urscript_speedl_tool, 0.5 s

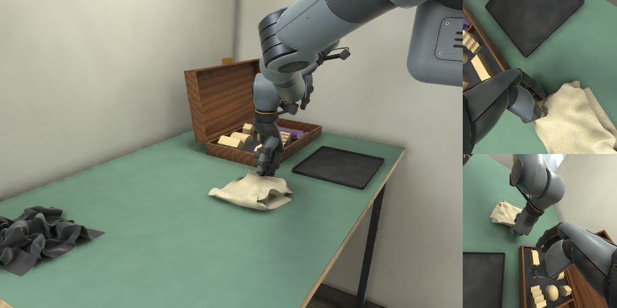R 197 260 1145, 0 100 0, -90 1 -44, 40, tips 17 19 124, 26 75 125, 6 75 125, -13 40 67. L 101 405 984, -32 82 -47, -47 -57 -68, 18, tips 17 -29 123, 25 -65 124, 6 -64 124, -13 -40 66. Base. Camera 1224, 1 34 94, 100 -4 0

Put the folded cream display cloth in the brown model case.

speedl(in_tool([0.000, 0.000, 0.000, 0.00, 0.00, 0.00]), a=5) # right
rq_move(149) # right
set_thumb([0.000, 0.000, 0.000]) # right
set_index([0.000, 0.000, 0.000]) # right
set_middle([0.000, 0.000, 0.000]) # right
set_ring([0.000, 0.000, 0.000]) # right
speedl(in_tool([0.007, 0.017, -0.060, 0.20, 0.06, -0.10]), a=5) # left
rq_move(206) # left
set_thumb([0.000, 0.000, 0.000]) # left
set_index([0.000, 0.000, 0.000]) # left
set_middle([0.000, 0.000, 0.000]) # left
set_ring([0.000, 0.000, 0.000]) # left
set_base([0.000, 0.000, 0.000])
